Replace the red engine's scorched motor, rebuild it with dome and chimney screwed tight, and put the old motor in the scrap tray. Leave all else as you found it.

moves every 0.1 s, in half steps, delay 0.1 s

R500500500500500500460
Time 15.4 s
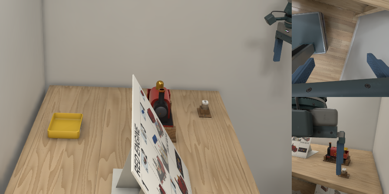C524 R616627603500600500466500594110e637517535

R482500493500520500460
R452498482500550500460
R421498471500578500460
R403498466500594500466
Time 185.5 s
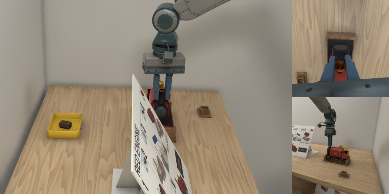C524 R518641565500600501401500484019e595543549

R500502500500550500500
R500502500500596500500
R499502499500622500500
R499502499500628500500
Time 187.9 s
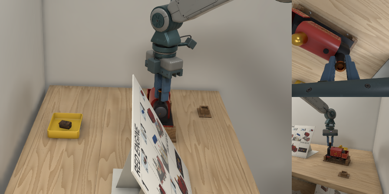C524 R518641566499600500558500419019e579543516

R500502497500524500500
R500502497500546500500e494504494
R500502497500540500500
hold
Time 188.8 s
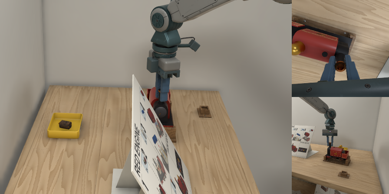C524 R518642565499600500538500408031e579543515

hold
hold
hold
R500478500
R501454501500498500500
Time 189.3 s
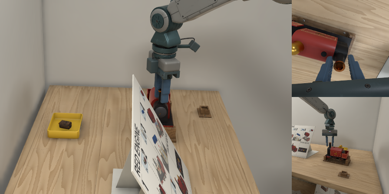C524 R518641565500600500539500408031e579543515

R504434499500490500500
R514426495500478500500
R531422486500466500500
R553420477500458500540
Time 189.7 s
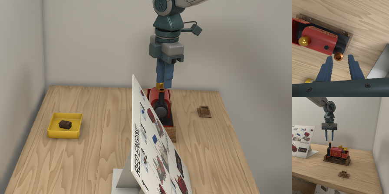C524 R521626564499600500551501414031e586536513

R567424468500454497540
R573434466500454497540
R564450468499460499535
R554464475500468500500
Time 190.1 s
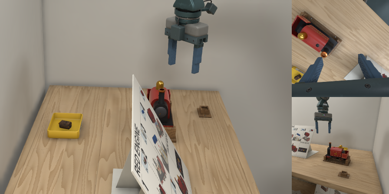C524 R534613558500600500575500433100e602524510

R531480486500482500500
hold
hold
R500502500
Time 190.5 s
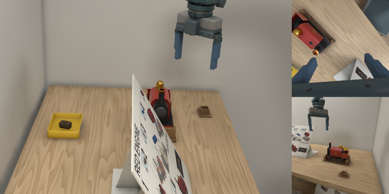C524 R538610556499600500580501440099e607521509

hold
hold
hold
hold
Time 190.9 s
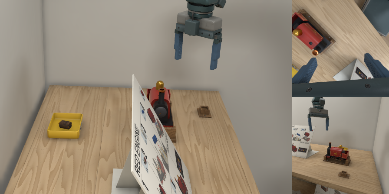C524 R538610556500600500580500439099e607521509

hold
hold
hold
hold
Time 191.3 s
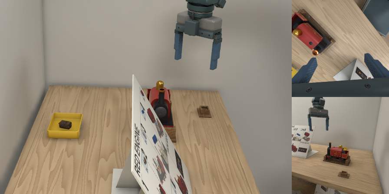C524 R538610556500600500580500439099e607521509

hold
hold
hold
hold
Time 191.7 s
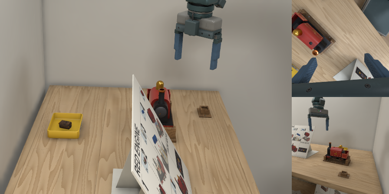C524 R538610556500600500580500439099e607521509

done
